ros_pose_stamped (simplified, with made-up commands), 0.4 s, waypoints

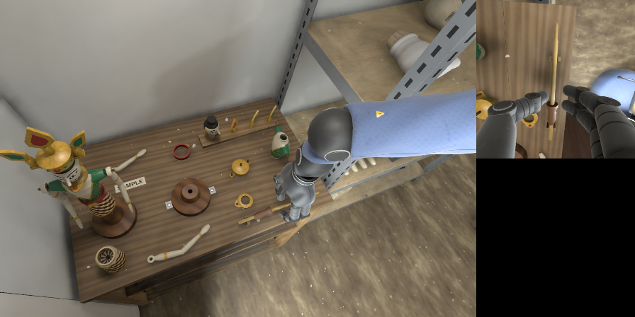R 723 -210 68, -1 0 -100, -100 -5 1, 24, tips 0 -25 177, 15 22 178, -15 22 178. Base. Camera 528 70 801, 44 -23 -87, -33 -94 9
pose: {position: {x: 0.7233, y: -0.2097, z: 0.0678}, orientation: {x: 0.725, y: -0.688, z: -0.002, w: 0.002}}
gripper: {position: 0.0245}
thumb: {thumb_x: 0.0000, thumb_y: -0.0246, thumb_z: 0.1766}
index: {index_x: 0.0152, index_y: 0.0223, index_z: 0.1779}
middle: {middle_x: -0.0152, middle_y: 0.0223, middle_z: 0.1779}
base: {forward: 0.0000, left: 0.0000, turn_left: 0.000}

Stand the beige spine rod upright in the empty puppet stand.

pose: {position: {x: 0.7284, y: -0.2115, z: 0.0323}, orientation: {x: 0.726, y: -0.688, z: 0.000, w: 0.006}}
gripper: {position: 0.0246}
thumb: {thumb_x: 0.0000, thumb_y: -0.0250, thumb_z: 0.1764}
index: {index_x: 0.0152, index_y: 0.0227, index_z: 0.1780}
middle: {middle_x: -0.0152, middle_y: 0.0227, middle_z: 0.1780}
base: {forward: -0.0001, left: 0.0002, turn_left: 0.000}
